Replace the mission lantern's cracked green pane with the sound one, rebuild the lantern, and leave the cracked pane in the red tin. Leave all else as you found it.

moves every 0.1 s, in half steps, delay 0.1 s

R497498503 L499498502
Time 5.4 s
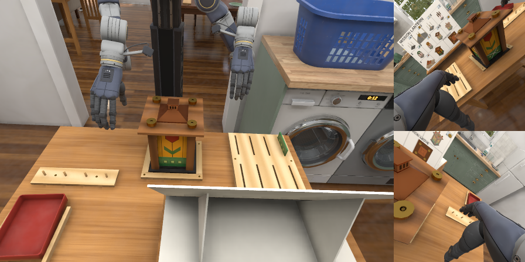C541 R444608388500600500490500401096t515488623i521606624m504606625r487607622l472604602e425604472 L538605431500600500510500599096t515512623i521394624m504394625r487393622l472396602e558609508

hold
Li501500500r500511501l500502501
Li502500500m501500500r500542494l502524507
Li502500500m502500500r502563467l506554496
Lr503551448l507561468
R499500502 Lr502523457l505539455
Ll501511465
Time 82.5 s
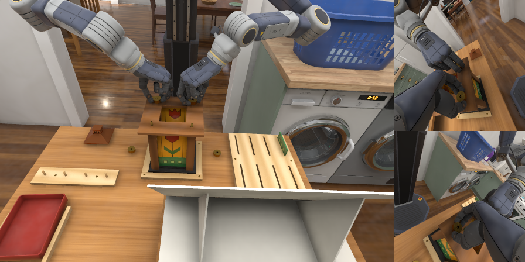C541 R473597395500600500579500562018t516530624i524564625m505562624r491541557l478541551e393546421 L501597396500600501589499546018t515470624i524436625m506436624r490459557l478459551e592555444

R500500503500402500500t500525491i498488496m500489495 L499498502498402499500t502477492r500498499
R500500503499402502500r499502499 L499498502497400500500t502478492
R500498503500434500500 L500498500497430500500t503475490i498512496m499511495
R499498502500474500500t500525490 L500498500500472500500t503473490i498512496
Lt503473489i498513496m499512495
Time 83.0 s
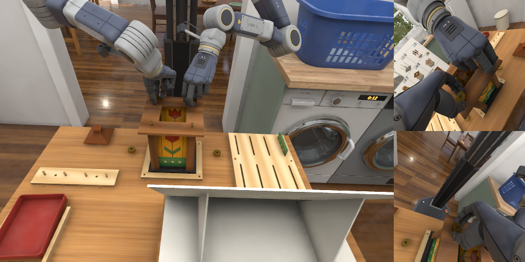C541 R473597395500600501522499597018t516530624i523564625m505562624r490543556l478542551e408539409 L501597396499600500539500592018t514470624i524437625m506437624r490457556l478459551e579570453

Rt499524491i499489496m501491496 Lt504471489
R499500502500498500500t498515495i499493498m501494498 L500498500498498499500t503475491i498511496m500510496
R499500502498464499500t499506498i499497499m500497499e528480481 L500498500500464497500t501489497i499505498m500504498
R500500503497426500500t501500500i499500500m499500500e555460467 L498498499501426498500t500501500i500499500m500499500
R499500502499472502500t501498500i500502500m499501500e523468480 L500498500500472500500t500502500i500498500m500498500
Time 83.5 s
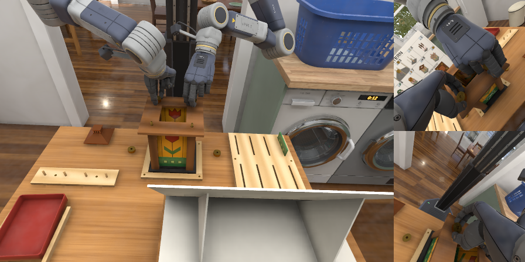C541 R474597396500600500494500600020t516528624i523564625m505563625r490543556l478542551e414535405 L501597395500600500512500599021t514472624i524437625m505437624r490457556l478459551e570576453

R499500502500554500500t500498500i500503500m500503500e460498511 L502500501498554499500t500502499i500496500m500497500
R499500502500596500500t500497500i500504500m500504500 L502500501500596497500t501502500i500496500m500496500
R499500502500606500500 L502502504501604498500i500498500m500498500
R499498502501602498500t500498500i500501500m500503500r500499502l500499501 L500502503502602501500t500501500m500499500
R499498502500598497500t499498500m501502500r501497503l501497503 L500498503502598501500t500502500i500499500m500499500r500502502l500501501
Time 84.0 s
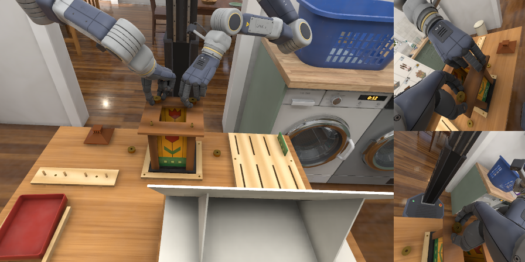C541 R473597395500600500565500576028t516525624i523569625m505567625r490543556l478542551e397540416 L501597396501600500577499564027t515475624i524432625m505433624r490457556l478459551e589559447

R499498504498596499500i500501500m501502500r500498506l500499504e432528569 L502498501500596500500
R499498504500594500500r500499504l500499503 L500498500500596503500t500501500r500502503l500501501e501446439
R499498502500594500500l500501504 L498498499500596503500l500500502
R500500503500594500500r500500502l501499504e466532568 L497496500500596503500r500500502
R500498503498594499500m500502501r500500502l501499504 L496496505502596501500i500499501m501498501r500500502l501501505
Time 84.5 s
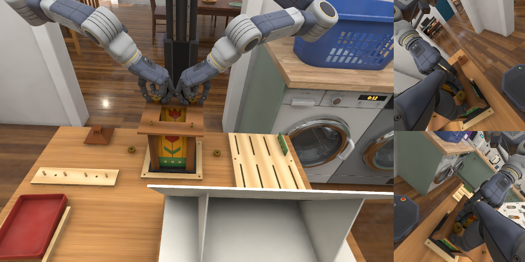C541 R473597395499600500600501495031t515524624i523570625m506569625r490540562l478540557e382548435 L501597395500600500597499478030t515476624i524431625m505432624r490459559l478460553e589545430

R500498503500592500500r500500502 L497498503500594500500r500501503l501501504
R500498503500592500500r500500502 L499498502500592500500r500500502l501501504
R500500503500594500500t500504501i500497501m500495500r500500503e541578548 L500498500500592500500t500496500i500505500m500504500r500500505l500500503e430470431
R502500501500598500500m500494500r500500502 L502500501500598500500i500506500m500505500
R502500501499604502500i500496500 L500500503500602500500t500496500i500506500m500505500e416466442
